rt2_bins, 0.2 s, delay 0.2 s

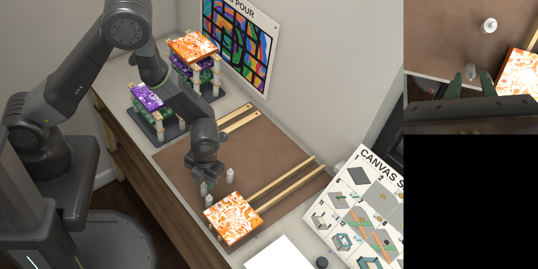R 27 -469 873, 1 0 -100, -56 -83 0, 35. Base. Camera -627 -461 1919, 63 0 -78, 0 -100 0

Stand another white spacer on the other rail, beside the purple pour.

0 128 128 120 128 128 128 173 128 128 128
